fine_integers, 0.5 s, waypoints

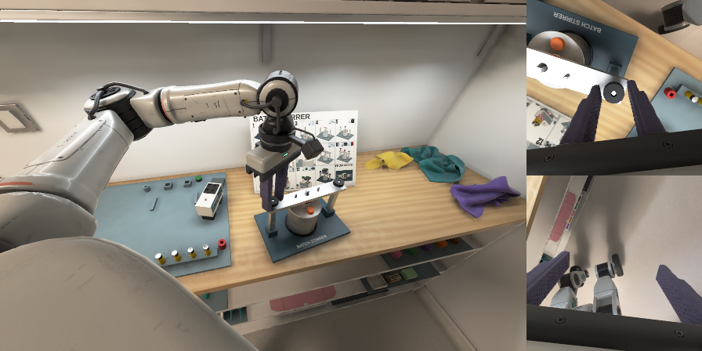R 360 -280 1129, 0 0 -100, -43 -90 0, 128. L 412 192 1016, 0 0 -100, -99 16 0, 39. Base. Head 33 40. Camera 141 46 1358, 64 42 -64, 54 -84 0
36036,-28023,112884,-30653,6872,-13,12800,41244,19194,101613,20365,-23917,-47,3856,0,0,0,5752,6982

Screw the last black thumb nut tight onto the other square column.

36038,-28030,112883,-30651,6876,-12,12800,41208,19139,101619,18978,-25048,-38,0,0,-3,-4,5749,6982
